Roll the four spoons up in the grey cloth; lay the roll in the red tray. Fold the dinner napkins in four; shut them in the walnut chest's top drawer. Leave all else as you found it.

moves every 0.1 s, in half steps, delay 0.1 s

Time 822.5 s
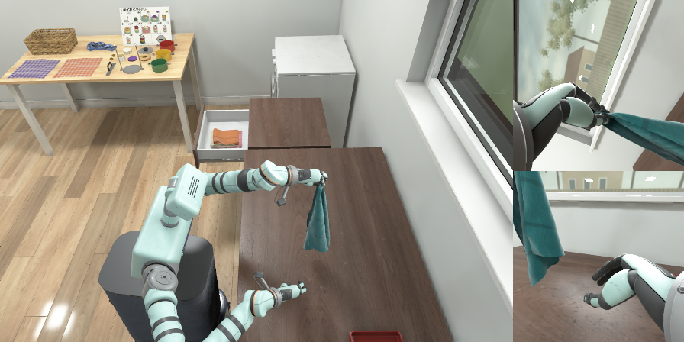C545 R524803404523570568597483484026t512520604i518559605m503559605e434781330 L548724450554575539416553514000t513467605i520460605m504461606e485754487

B480535432
B479537427
L496498504 B478539424
B477541422
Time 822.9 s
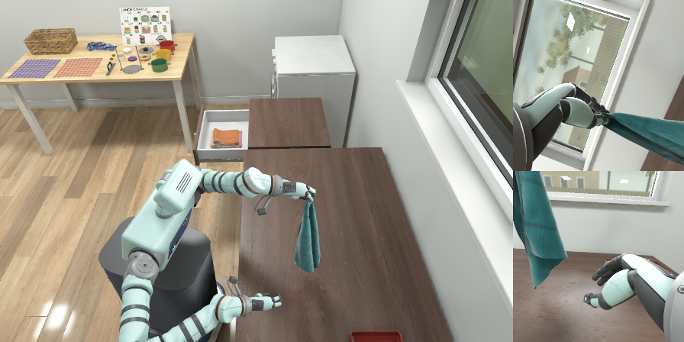C545 R503803393537570562592483464026t512520604i518559605m503559605e400781340 L536724434561575527421553531000t513467605i520460605m505461606e482754482

B477542420
B477542420
B477542419
B477541421
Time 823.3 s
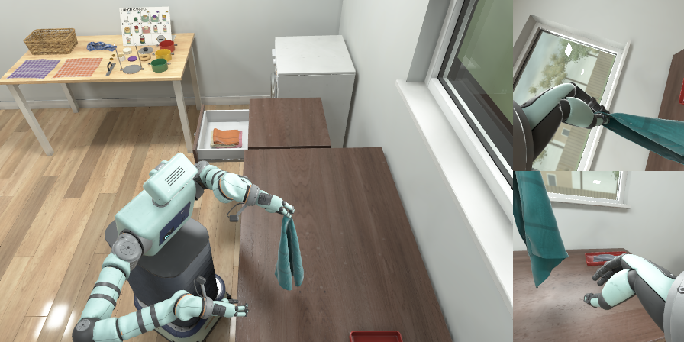C545 R476803387551570551580483443026t512520604i518559605m503559605e363781360 L518724418565575512431553549000t513467605i520461605m505460606e478754478

B478540423
B479538426
B480537429
B480534434
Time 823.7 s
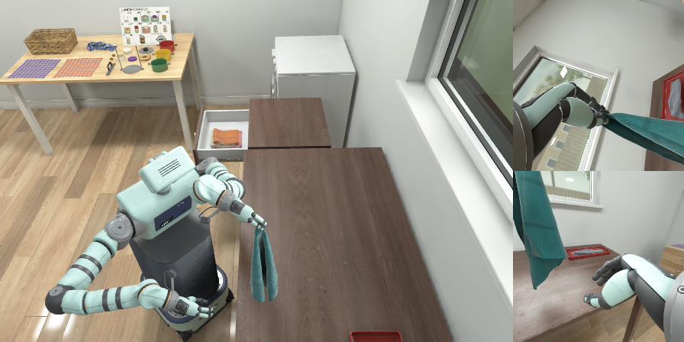C545 R449803387562570537564483426026t512520604i518559605m503559605e333781388 L497724407566575496444553564000t513467605i519461605m505460606e472754475

B482531440
B484528446
B486524452
B488520460
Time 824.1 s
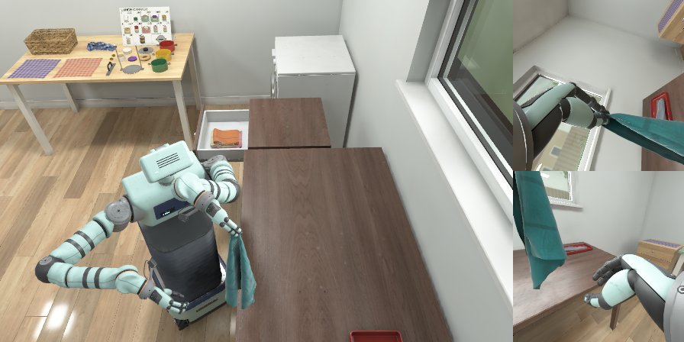C545 R428803392567570525549483415026t512520604i518559605m503559605e314781415 L479724403564575483458553573000t512467605i519461605m505460606e468754474

B490517468
B492513475
B495508483
B498504493
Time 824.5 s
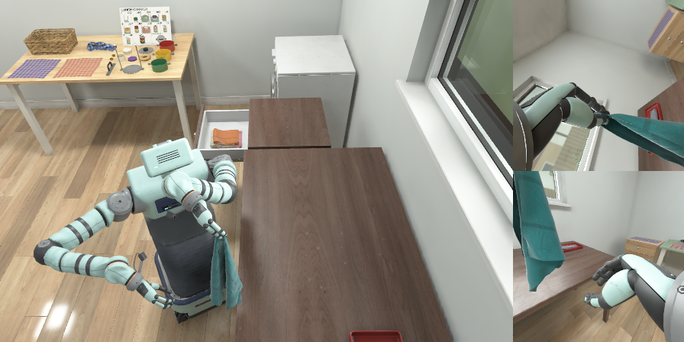C545 R417803396570570518540483410026t512520604i518559605m503559605e306781431 L469724402562575477465553577000t512467605i519461605m505460606e465754474

hold
hold
hold
hold
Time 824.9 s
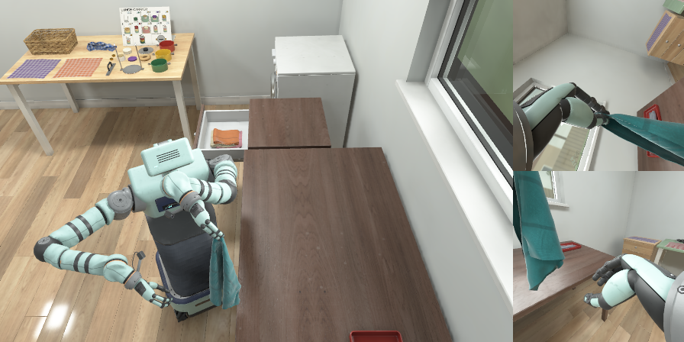C545 R416803396570570517539483409026t512520604i518559605m503559605e306781433 L468724401562575476466553578000t512467605i519461605m505460606e465754474

hold
hold
hold
hold
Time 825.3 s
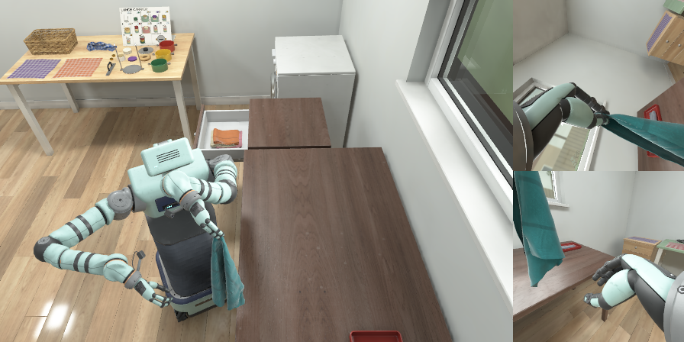C545 R416803397570570517539483410026t512520604i518559605m503559605e306781433 L468724401562575476466553578000t512467605i519461605m505460606e465754474

hold
hold
hold
hold
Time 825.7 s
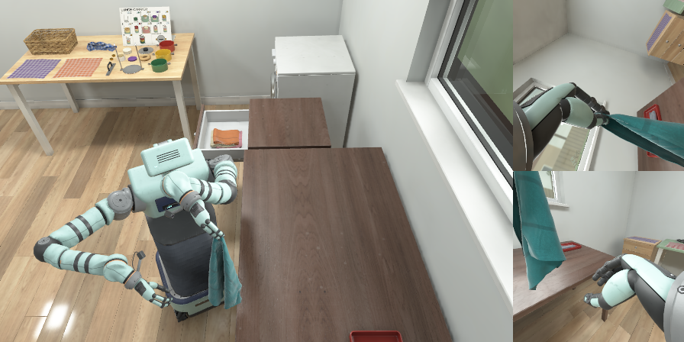C545 R416803396570570517539483410026t512520604i518559605m503559605e306781433 L468724401562575476466553578000t512467605i519461605m505460606e465754474

hold
hold
hold
hold
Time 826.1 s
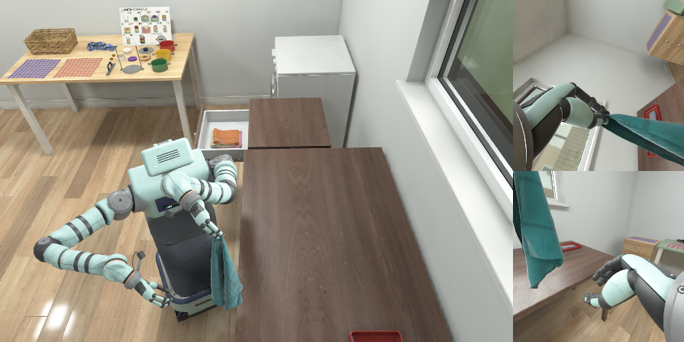C545 R416803396570570517539483410026t512520604i518559605m503559605e306781433 L468724401562575476466553578000t512467605i519461605m505460606e465754474

hold
hold
hold
hold
hold
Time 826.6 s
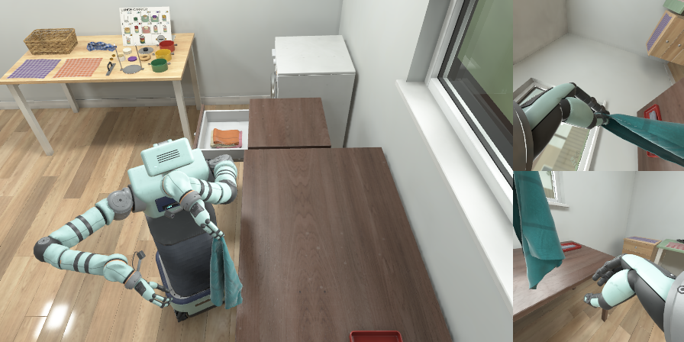C545 R416803396570570517539483410026t513520604i518559605m503559605e306781433 L468724401562575476466553578000t512467605i519461605m505460606e465754474

hold
R502496504
R505496507496502499500t500494500i500506500m500506500
R506498511491504498500t500491500i500509500m500509500
R512500516483508495500
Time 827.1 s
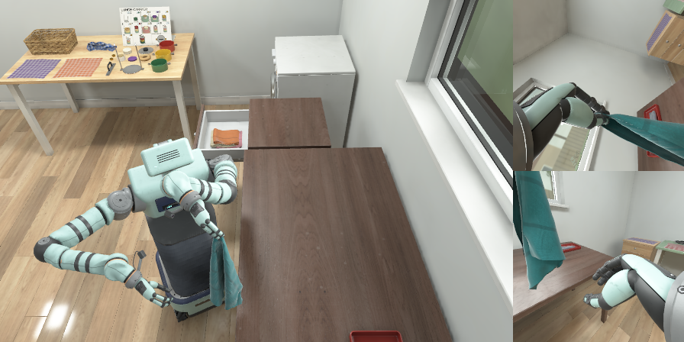C545 R417803397570570515538481409031t512518604i518561605m503561605e306781433 L468724401562575476466553578000t512467605i519461605m505460606e465754474

R517500520477512493500
R520498526476514491500
R521498527473514491500
R523500526471514490500
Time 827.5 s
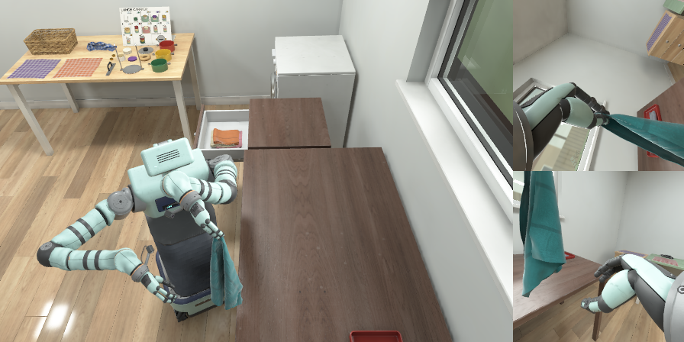C545 R420803401574567496528464411044t512511604i518567605m503567605e307786431 L468724401562575476466553578000t512467605i519461605m505460606e465754474

R521500524471514490500
R521498524471514490500
R521500524471516490500e542558481
R523500526471516490500
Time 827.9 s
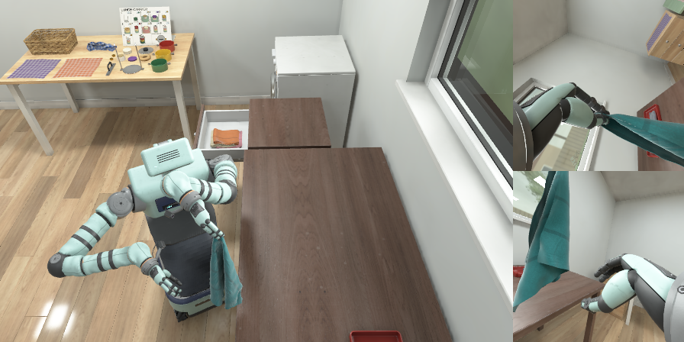C545 R425803405577558474515443419044t512511604i518568605m503567605e313798427 L468724401562575476466553578000t512467605i519461605m505460606e465754474

R523500526473514491500
R523500526473514491500
R523502526473514491500
R522502523471514490500
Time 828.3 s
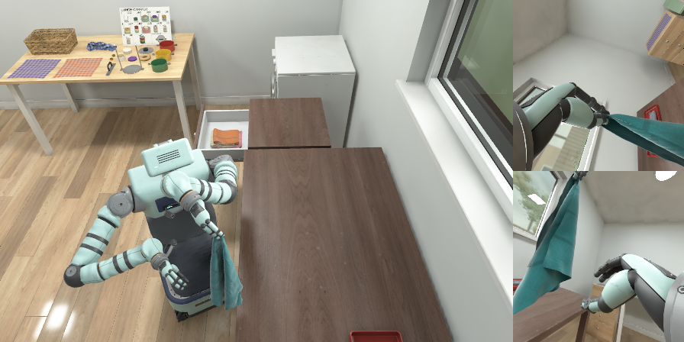C545 R429804409577545454502427432044t512511604i518568605m503567605e323812424 L468724401562575476466553578000t512467605i519461605m505460606e465754474

R522502523471514490500e550550505
R524502521471514490500e550542505
R525500520473516491500e550536507
R526500516473516491500e550530507
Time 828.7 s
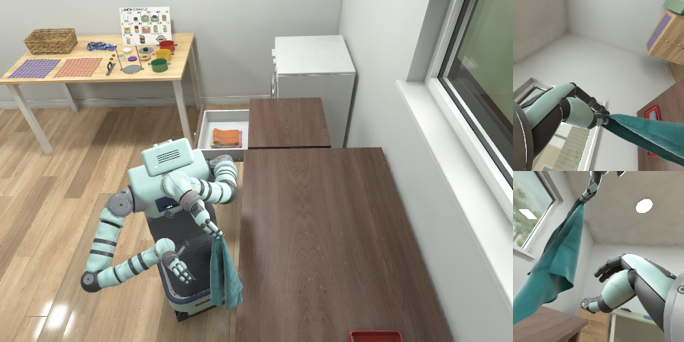C545 R434804413573528438490414450044t512511604i518568605m503568605e335823425 L468724401562575476466553578000t512467605i519461605m505460606e465754474

R528498514471514490500e548524506
R529500513471514490500e547522505
R529498510473514491500e547516505
R529498510473514491500e546512506
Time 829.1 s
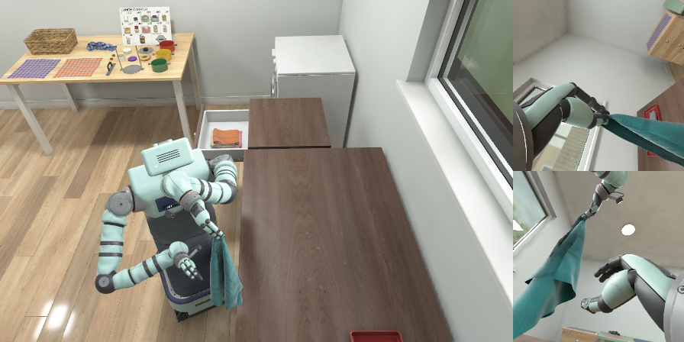C545 R440804415567508426479407471044t512511604i518568605m503567605e346830427 L468724401562575476466553578000t512467605i519461605m505460606e465754474

R529498513473514491500e547512508
R529498513473514491500e547510508
R529498510473514491500e546508509
R529498507473514491500e546506512
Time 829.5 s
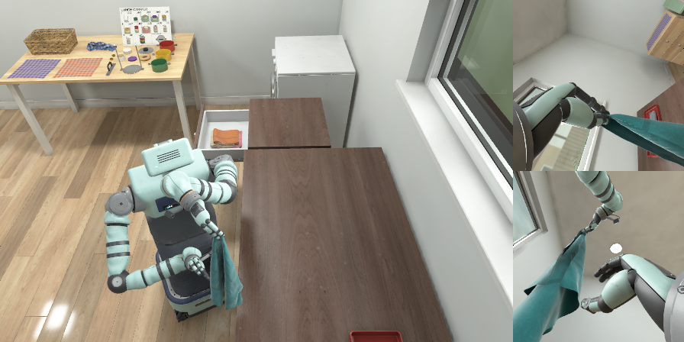C545 R446804417558487419470405494044t512511604i518568605m503567605e356832428 L468724401562575476466553578000t512467605i519461605m505460606e465754474

R527498509473514491500e546504512
R526498510473512491500e545504513
R524498509476512491500e542502514
R519498506483510495500
